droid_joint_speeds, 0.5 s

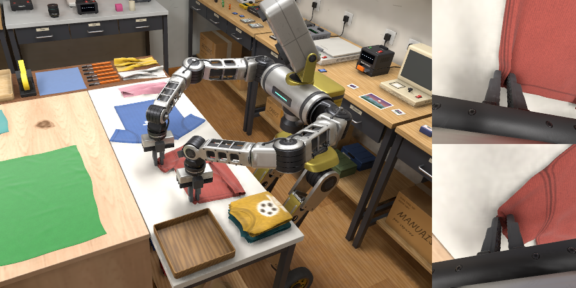R joints 94 17 -105 63 -80 79 -39, 556 -105 875, 0 0 -100, -99 12 0, 12. L joints 96 26 -108 80 -82 77 -44, 512 123 874, 0 0 -100, -99 12 0, 12. Torso joints 367. Base. Camera 905 961 1767, -39 -71 -58, -89 45 5

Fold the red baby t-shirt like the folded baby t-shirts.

[0.00, 0.02, 0.00, 0.04, 0.00, -0.01, 0.02, 0.94, 0.00, 0.02, 0.00, 0.04, -0.01, -0.01, 0.02, 0.95, 0.000, 0.000, 0.000, 0.000]
